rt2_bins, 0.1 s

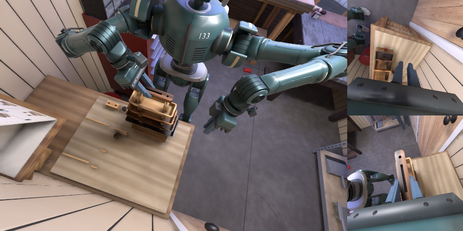R 391 -59 358, 1 58 -81, 100 -2 0, 25. L 437 180 314, 28 -22 -93, 96 12 26, 12. Base. Camera 682 63 828, -44 -2 -90, -30 95 12

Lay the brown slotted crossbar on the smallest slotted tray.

0 128 128 126 128 128 128 255 128 128 128 128 128 128 226 128 128 128
